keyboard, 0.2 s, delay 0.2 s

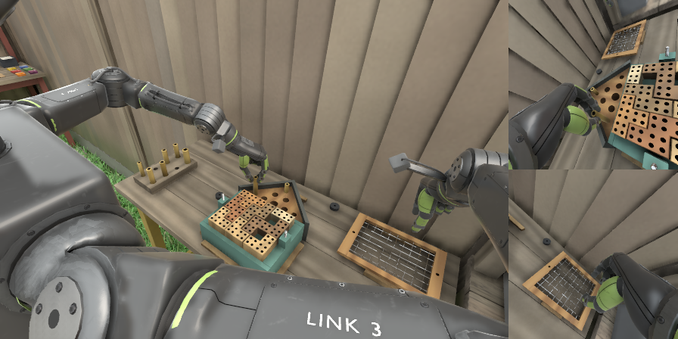R 356 403 364, 0 100 -1, 47 1 88, 24, tips 15 20 124, 15 74 126, 6 44 74, -10 40 66, -22 39 59. L 6 469 578, 7 100 -3, -99 7 -13, 5, tips 14 -37 124, 24 -58 125, 6 -55 126, -10 -43 56, -22 -42 51. Base. Camera 593, 1 60 80, 100 -1 0

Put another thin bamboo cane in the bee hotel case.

L> f4 s1 x5
